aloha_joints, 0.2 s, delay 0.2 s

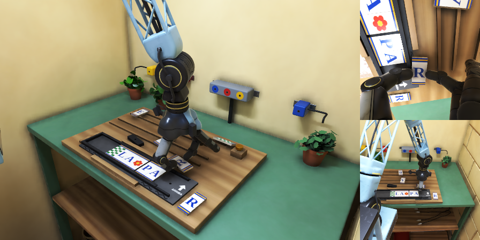R joints 7 36 -15 123 32 21 -55, 584 -176 875, 7 1 -100, 99 11 7, 27, tips 0 -28 158, 30 112 167, 0 22 160, -30 117 163. Torso joints 541. Camera 231 -704 1330, 49 75 -45, 84 -55 1
[0.114, 0.635, -0.269, 2.145, 0.562, 0.367, -0.964, 0.18, 0.000, -0.028, 0.158, 0.030, 0.112, 0.167, 0.000, 0.022, 0.160, -0.030, 0.117, 0.163, 0.541]

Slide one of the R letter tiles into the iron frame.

[-0.032, 0.664, -0.490, 2.188, 0.783, 0.391, -0.420, 0.08, 0.000, -0.026, 0.157, 0.030, 0.112, 0.167, 0.000, 0.018, 0.159, -0.030, 0.117, 0.164, 0.542]
